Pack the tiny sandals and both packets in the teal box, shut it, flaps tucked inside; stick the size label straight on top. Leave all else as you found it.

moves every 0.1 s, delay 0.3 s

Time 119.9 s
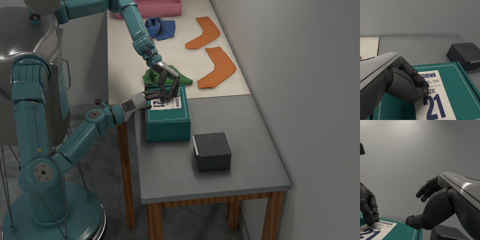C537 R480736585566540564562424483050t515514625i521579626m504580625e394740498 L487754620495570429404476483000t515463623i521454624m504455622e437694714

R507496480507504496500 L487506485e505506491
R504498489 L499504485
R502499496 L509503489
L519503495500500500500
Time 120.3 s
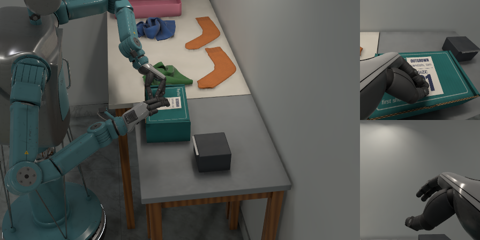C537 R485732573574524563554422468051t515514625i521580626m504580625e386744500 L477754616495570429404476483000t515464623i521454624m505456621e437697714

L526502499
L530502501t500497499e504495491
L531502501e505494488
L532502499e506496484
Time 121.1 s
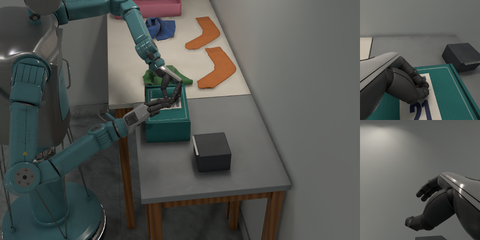C537 R485732571574523563553422466051t515514625i521580626m504580625e385744500 L495754613494570429404476484000t515464623i521454624m505457621e440694706

L478504493
L467506496
L462506497e497507511
L465505498e497505509
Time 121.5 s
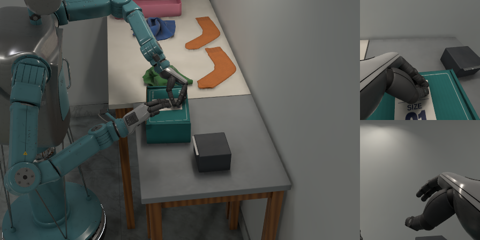C537 R486732571574524563553422466051t515514625i521580626m504580625e385744500 L496754609495570429404476484000t515463623i521452625m505455622e442694701

L470505498e498505506
L477505498t500497500
L483502498t499497500
L490490500
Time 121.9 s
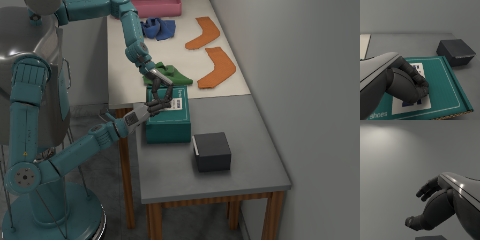C537 R486732571574523563553422466051t515514625i521580626m504580625e385744500 L482754608495570429404477483000t515463623i521452625m505454622e441696705

L496476504500500500500
L501470519499500497500t500506501i501489503m499490503e490478520
L502473536499500494500t500522502i501480503m499474504
L503478548499500493500t500531501i500470501m500465501
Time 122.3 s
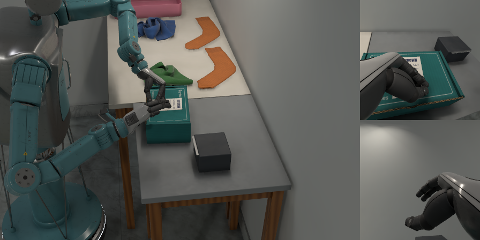C537 R486732571574524563553422466051t515514625i521580626m504580625e385744500 L478750608495570429404476483000t514462623i521451625m504452624e440694707

L504483552499500492500t500526500i499474499m500474499e470494546
L504485553499500492500i499481497m501485498e466495544
L504485552499500492500m500495499e463496541
L504486548499500492500t501501500e463498536
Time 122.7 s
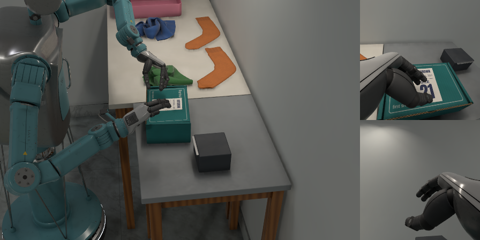C537 R486732572574524563553422466051t515514625i521580626m504580625e385744500 L479741623501569428403484483042t514484625i522429629m504424627e433689719

L503489543499500493500i500498499e467498527
L502491533499500495500e473498520
L501494523500500497500e481498513
L501497511t500499500e492500505
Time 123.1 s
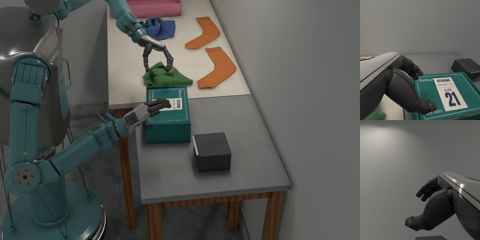C537 R485732572574524563553422466051t515514625i521580626m504580625e385744500 L481734645510568427401496483063t514493624i521415626m504415625e418688736

L501500503500500500500
L501500500
hold
hold
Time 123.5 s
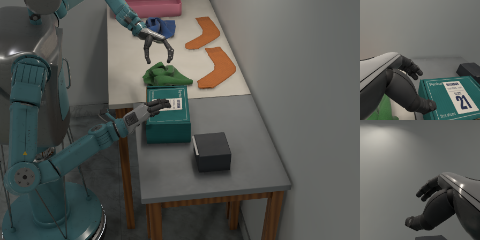C537 R486732571574524563553422466051t515514625i521580626m504580625e385744500 L481732653512567427401500483063t515492624i521414625m504415625e409687742

hold
R500500500
R499499500
hold
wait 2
